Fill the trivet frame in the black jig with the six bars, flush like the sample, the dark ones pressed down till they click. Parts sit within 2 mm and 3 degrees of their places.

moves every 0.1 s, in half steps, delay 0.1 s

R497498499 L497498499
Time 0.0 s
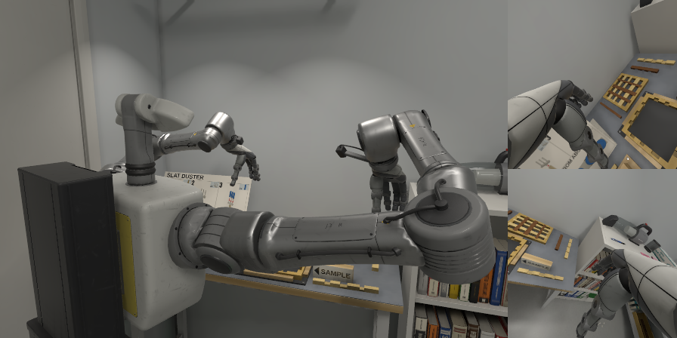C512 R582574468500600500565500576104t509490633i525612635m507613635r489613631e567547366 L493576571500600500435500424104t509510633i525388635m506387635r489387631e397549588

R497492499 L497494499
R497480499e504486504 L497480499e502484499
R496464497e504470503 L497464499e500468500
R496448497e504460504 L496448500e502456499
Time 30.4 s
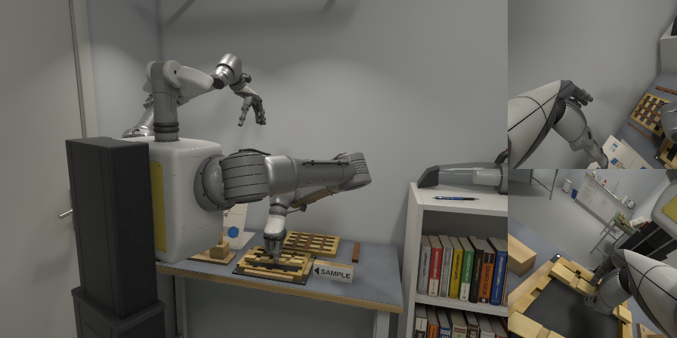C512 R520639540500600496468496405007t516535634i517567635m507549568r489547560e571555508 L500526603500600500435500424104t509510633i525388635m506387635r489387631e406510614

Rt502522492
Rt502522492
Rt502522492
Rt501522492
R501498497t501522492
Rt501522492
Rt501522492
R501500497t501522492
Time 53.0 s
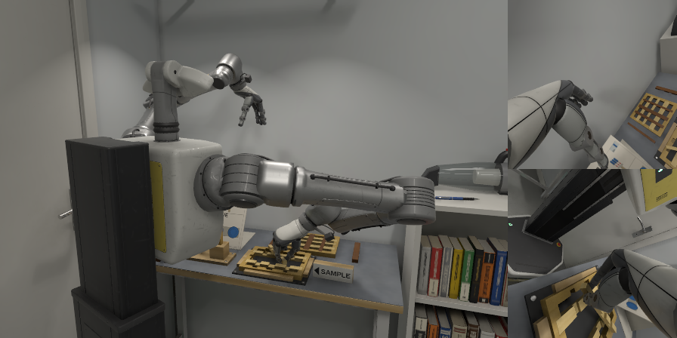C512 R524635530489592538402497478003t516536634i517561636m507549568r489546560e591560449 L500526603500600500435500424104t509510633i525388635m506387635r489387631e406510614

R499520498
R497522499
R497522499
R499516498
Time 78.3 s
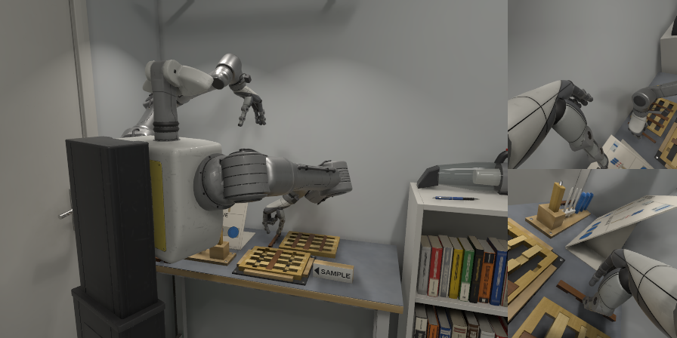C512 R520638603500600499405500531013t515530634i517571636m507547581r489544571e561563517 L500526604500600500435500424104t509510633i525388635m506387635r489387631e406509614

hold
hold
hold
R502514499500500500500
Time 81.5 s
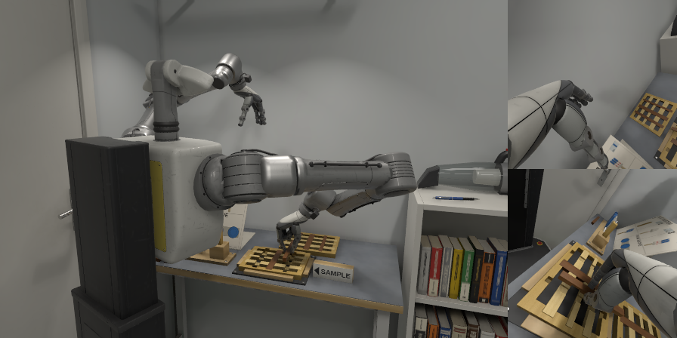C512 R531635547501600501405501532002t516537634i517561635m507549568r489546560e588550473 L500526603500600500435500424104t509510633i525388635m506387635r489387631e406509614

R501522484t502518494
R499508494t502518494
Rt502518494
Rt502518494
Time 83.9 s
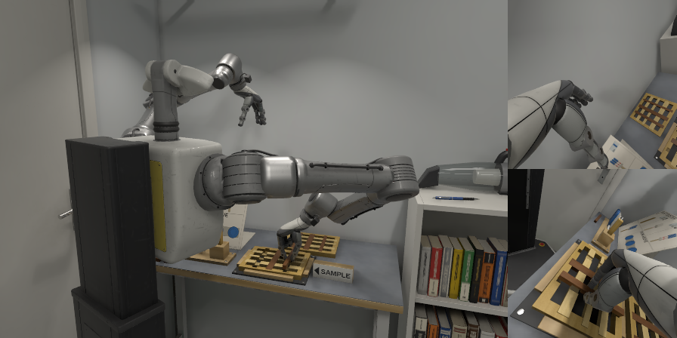C512 R531639544500600497406501535001t516538634i518561636m507549568r489546560e589552471 L500526603500600500435500424104t509510633i525388635m506387635r489387631e406509614

R500506500t502517494
R501504502t502517494
R499504503
R498508501
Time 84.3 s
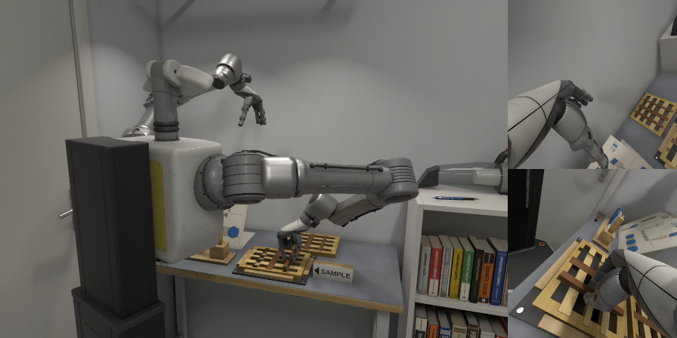C512 R531641544500600497406501535001t516538634i518561636m507549568r489546560e589553471 L500526603500600500435500424104t509510633i525388635m506387635r489387631e406509614

R499510498503500501500
R498510496506500499500
R497510495
R498508496505500497500
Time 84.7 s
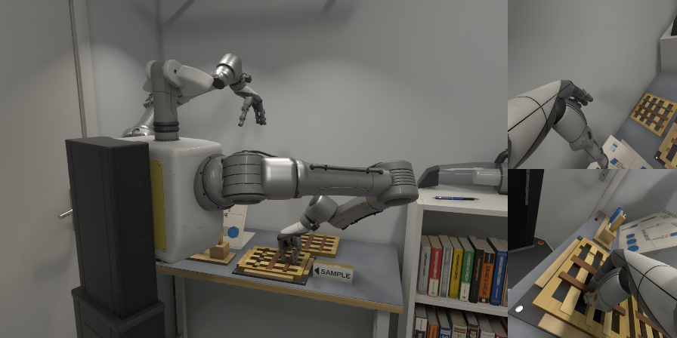C512 R531643544501600500406501535001t516538634i518561636m507549568r489546560e589555470 L500526603500600500435500424104t509510633i525388635m506387635r489387631e406509614

R496506497
hold
hold
R499500498t502515495i502485494
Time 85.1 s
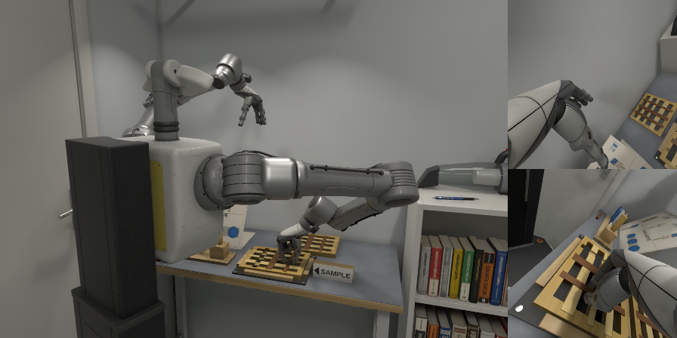C512 R531644544501600502406501535002t516537634i518561636m507549568r489546560e589556470 L500526603500600500435500424104t509510633i525388635m506387635r489387631e406509614

Rt501506498i501494498
Rt500499500i501500500
R499496498i500501500
R499492498
R499488498t500499500i500501500
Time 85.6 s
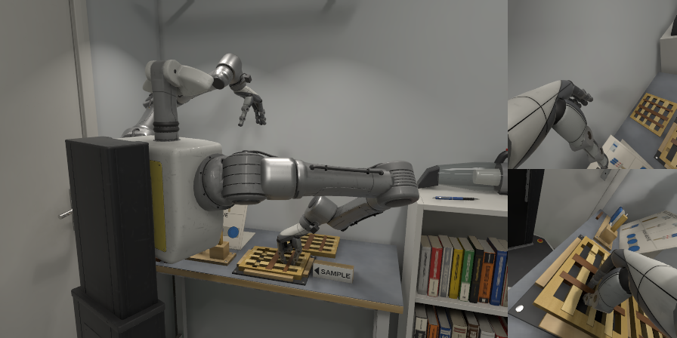C512 R531644544501600501406501535004t516535634i518563636m507549568r489546560e589556470 L500526603500600500435500424104t509510633i525388635m506387635r489387631e406509614

R499488498t500498500i500502500
R497488499t500496500i500504500
R497488499t500501500i500498499m500498510r500497508
R498488501t501505500i500494499m500498512r500497511
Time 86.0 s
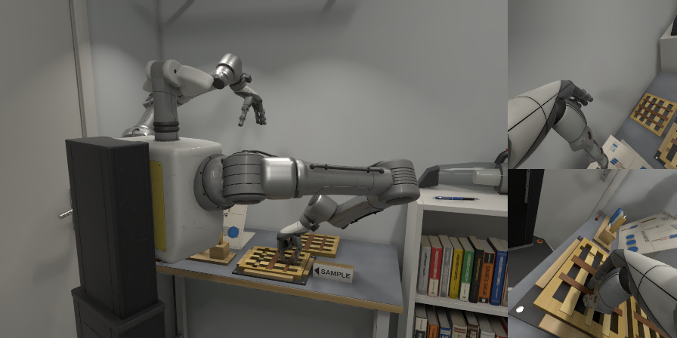C512 R531642544501600501406501535008t516533634i517565636m507549568r489546560e589554469 L500526603500600500435500424104t509510633i525388635m506387635r489387631e406509614

R499490498t501505500i500494500
R499492498t501504500i500496500
Rt501504500i501496500
Ri501495500
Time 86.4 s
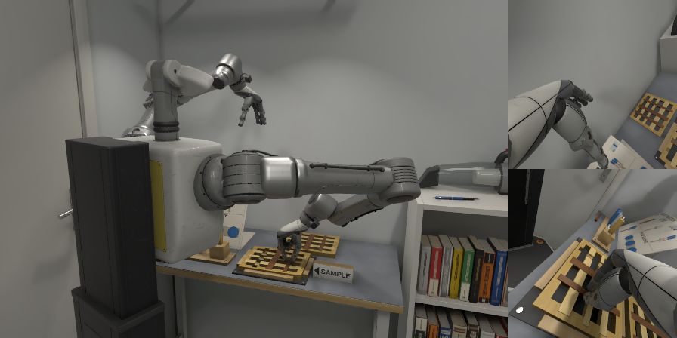C512 R531640544501600502406501535000t517538634i518559636m507547580r489543571e589553469 L500526603500600500435500424104t509510633i525388635m506387635r489387631e406509614

Rt500504500
R497504499t501504501i500498500
R499508498
R499510498t501505500
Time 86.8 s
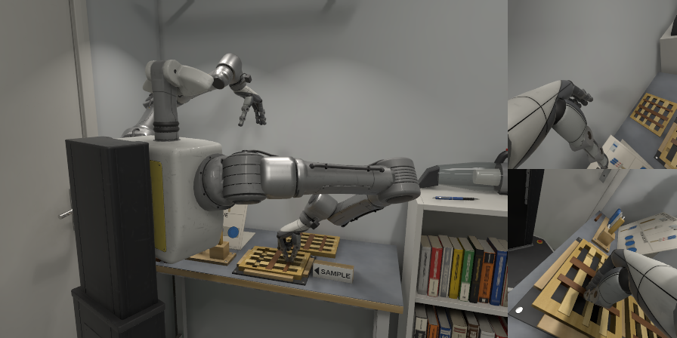C512 R531641544501600501406501535000t517542635i518556636m507547580r489543571e589553469 L500526603500600500435500424104t509510633i525388635m506387635r489387631e406509614

R499510498t501508497i501491497r500500499
R499514498t501512495i502487495m500500497r500500497
R499518498t502519492i503481492
R499522498t503527488i505474487m500500496r500500497
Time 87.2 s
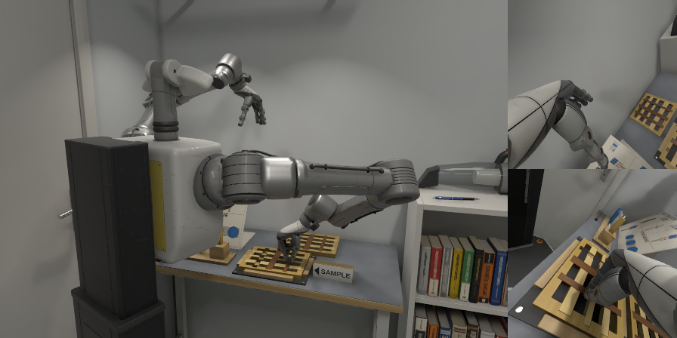C512 R531642544501600502406501535000t517543635i518555635m507547578r489543569e589554469 L500526603500600500435500424104t509510633i525388635m506387635r489387631e406509614

R499524498t503527489i504475488m500500497r500500497 L500500500
R500530496t503526489m500500497r500500497
R500500500t503527489m500500497r500500497
R501500497t502523490i503479490m500500497r500501497
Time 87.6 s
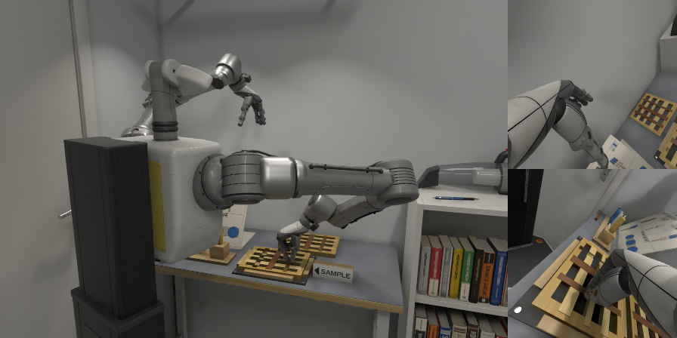C512 R531642544501600502406501535000t517543634i519553635m507547575r489543566e589555470 L499526603500600500435500424104t509510633i525388635m506387635r489387631e406510614

Rt502519492i503482492m500500497r500501497
R498500496t502518493i503483493m500500497r500501498
Rt503524490i504477489m500501498r500501499
Rt503524490m500501498r500501499
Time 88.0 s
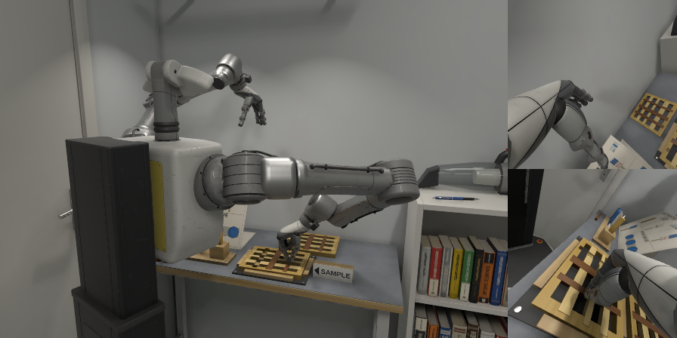C512 R531642544501600501406501535000t517544634i518554635m507547571r489545562e589554470 L500526603500600500435500424104t509510633i525388635m506387635r489387631e406510614

R498496496t502518493i503484493 L503496496
R498482496t500507497i501495498m500499503r500500502 L511490490
R492466502t498492500i499512501m500500506r500499506 L522482478
R472454521t497482500i498519501m500500507r500500507 L534470465e545468486
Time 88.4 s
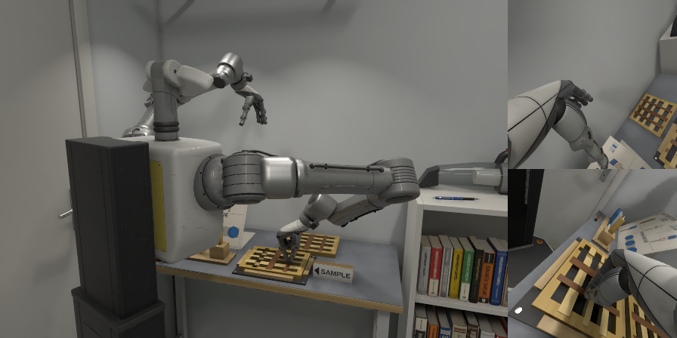C512 R531640544501600501406501535000t517543634i518555635m507547571r489545563e589553469 L501525602500600500435500424104t509510633i525388635m506387635r489387631e407509614

R452456538i497520501m500500507r500499506 L546460457e548450476
R439462548499500503500t498489500i498513500m500500502r500499504 L547454456e555450472
R439470548m500500502r500499503 L544458458
R453478539i500501499m500500502 L537468466
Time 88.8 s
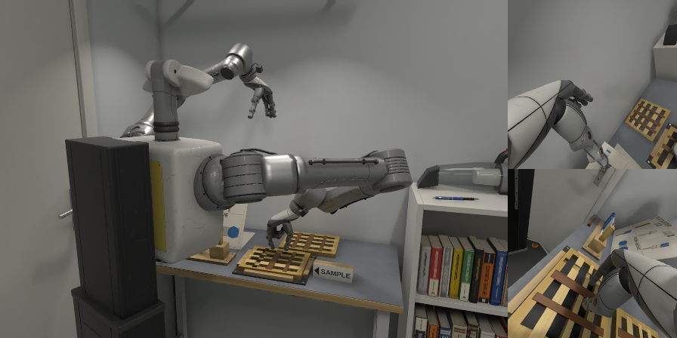C512 R521632552500600501406500535019t515527634i516574636m507548578r489544570e587548478 L510517594499600500435499424104t509510633i525388635m506387635r489387631e416500610

R468488525500500500500m500500502 L524480477e528476484
R483494511m500499501 L510488488e508484489
R492496502 L499494494
hold
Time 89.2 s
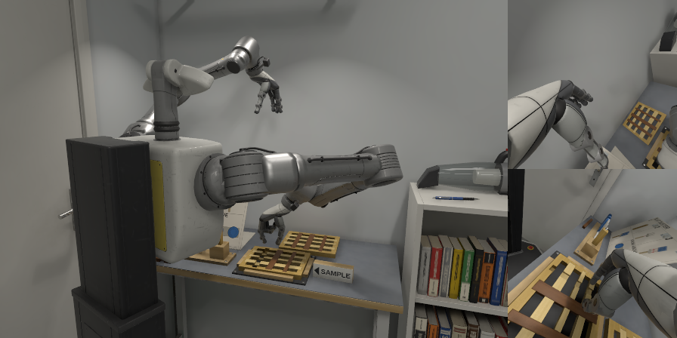C512 R516630557500600501406500535019t515526634i516575635m507547580r489544572e584547486 L515513590499600500435500424104t509510633i525388635m506387635r489387631e423495606

hold
hold
L499498498
L501498497
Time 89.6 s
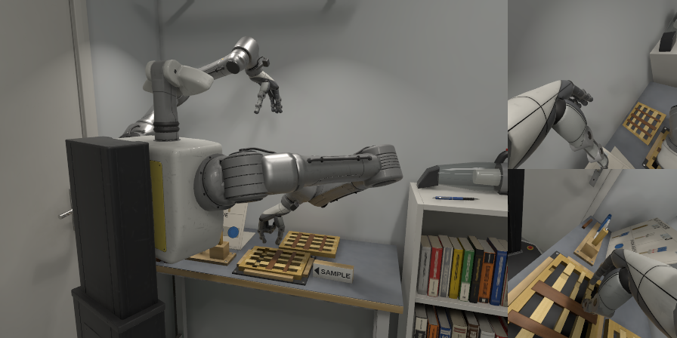C512 R516630557500600501406500535019t515526634i516575635m507547580r489544572e584547486 L515514590500600500435500424104t509510633i525388635m506387635r489387631e422495606

hold
L498500496
hold
hold
hold
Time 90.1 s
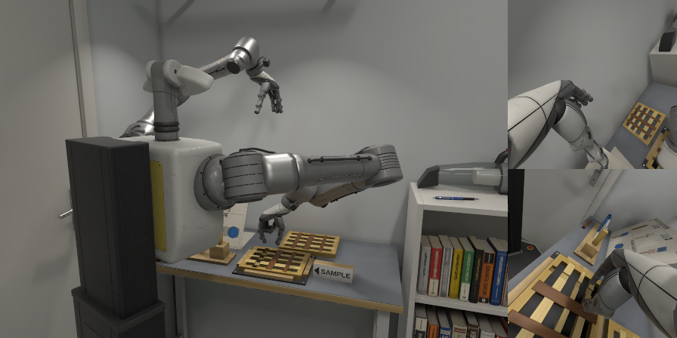C512 R516630557500600501406500535019t515526634i516575635m507547580r489544572e584547486 L515514590500600500435500424104t509510633i525388635m506387635r489387631e423495606

B495501500
B482503500
B467507500
B454510499
B445511499
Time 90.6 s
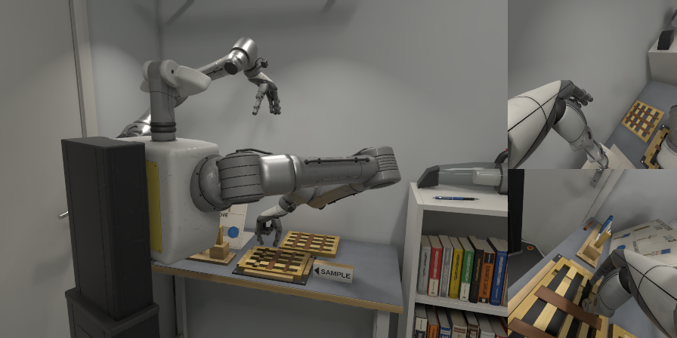C512 R511630554500600500406499535019t515526634i516575635m507547580r489544572e579547482 L512515587499600499435499424104t509510633i525388635m506387635r489387631e417495602

B442511500
B446511500
B455509499
B468506499
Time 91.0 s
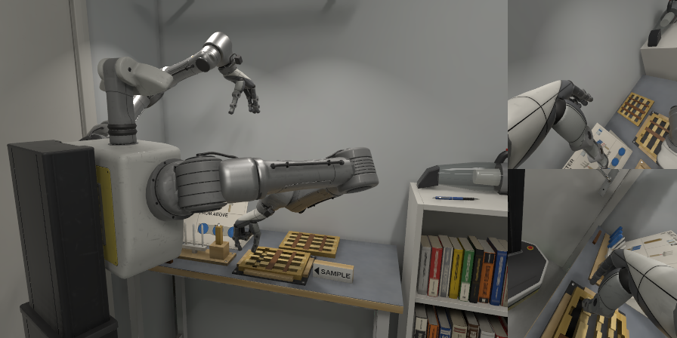C512 R492629538501600501406500535019t515526634i516575635m507547580r489544572e561547467 L491513571500600500435500424104t509510633i525388635m506387635r489387631e399495588

B483503500
hold
hold
hold
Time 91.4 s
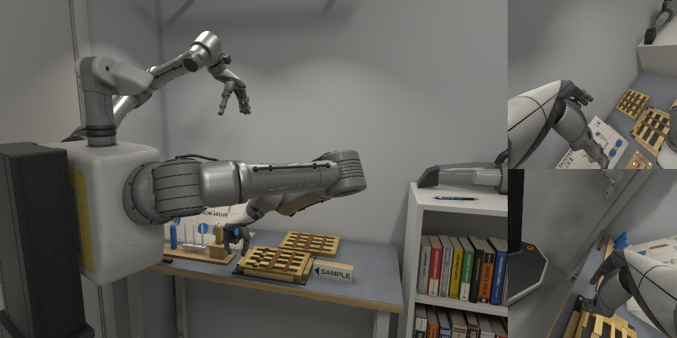C512 R485629533500600501406500535019t515526634i516575635m507547580r489544572e554547462 L485514566500600500435500424104t509510633i525388635m506387635r489387631e393496583

hold
hold
hold
hold
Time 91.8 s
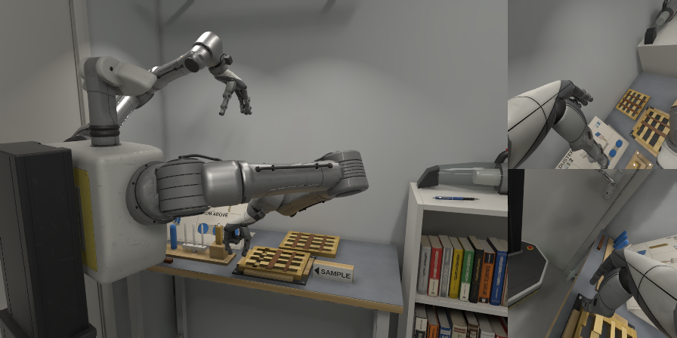C512 R486629533500600501406500535019t515526634i516575635m507547580r489544572e554547462 L485514566500600500435500424104t509510633i525388635m506387635r489387631e393495583

hold
Re499490507 L499498498
R496498497e493462517 Le503502501
Re485442528
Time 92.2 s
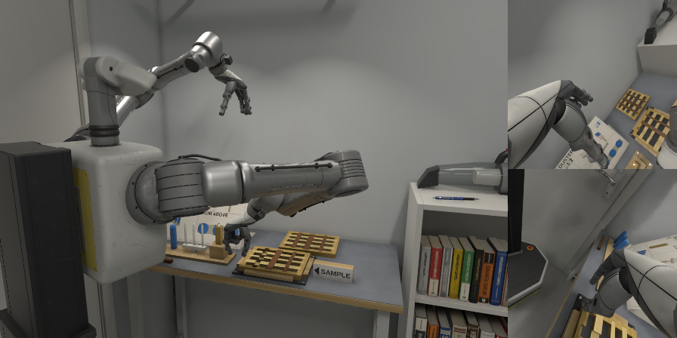C512 R486630533500600501406500535019t515526634i516575635m507547580r489544572e554546462 L486514566500600500435500424104t509510633i525388635m506387635r489387631e393495583

Re481436530
Re480438528
Re479444526
Re476448528
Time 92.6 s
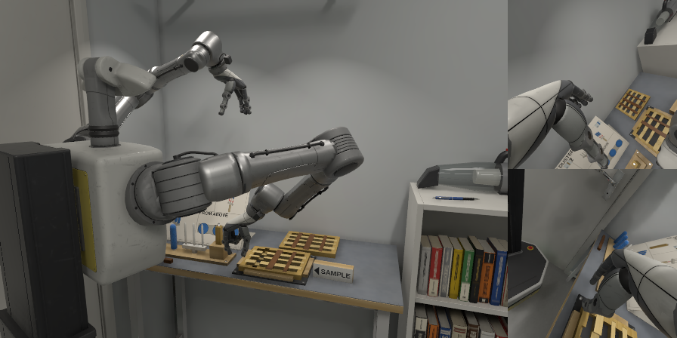C512 R485630533500600501406500535019t515526634i516575635m507547580r489544572e550533468 L485513566500600500435500424104t509510633i525388635m506387635r489387631e393495582

Re477456525
Re478460522
Re476462523
Re474464524
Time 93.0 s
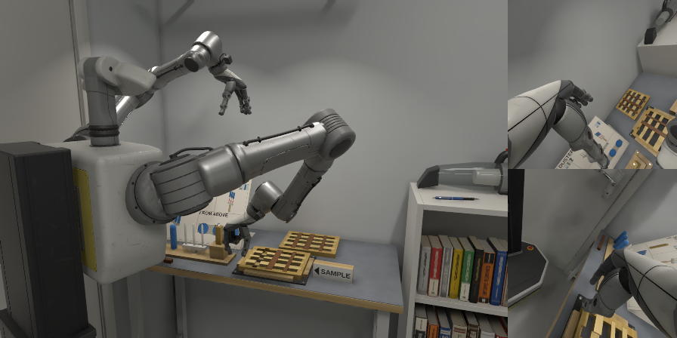C512 R486630533500600500406500535019t515526634i516575635m507547580r489544572e546523473 L485513566500600500435500424104t509510633i525388635m506387635r489387631e393495582

Re475466522
Re473468522
R490498503502506499500 L499486498
R475500508502516499500 L498468496
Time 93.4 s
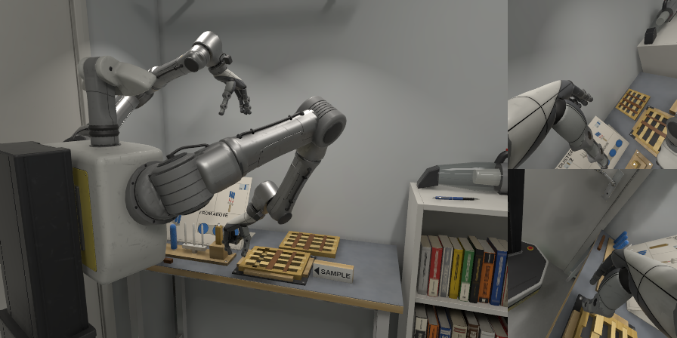C512 R486630533500600500406500535019t515526634i516575635m507547580r489544572e541515477 L485513566500600500435500424104t509510633i525388635m506387635r489387631e393495582

R452502515500530500500 L498446496e502468481
R431504523500542500500 L498424496e497450468
R414504530503552501500 L496430497e501458470
R404506532503556501500 L498458496e504480485
